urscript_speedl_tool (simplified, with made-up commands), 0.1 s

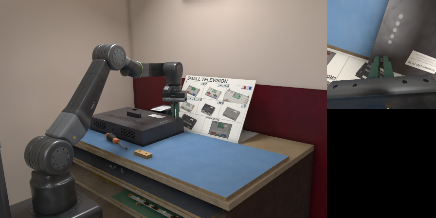R 43 383 1492, 1 100 0, -94 1 34, 8. Base. Camera 482, -1 23 97, 100 4 0

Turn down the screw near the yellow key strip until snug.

speedl(in_tool([0.000, 0.000, 0.000, 0.00, 0.00, 0.00]), a=5)
rq_move(220)
set_base([0.000, 0.000, 0.00])
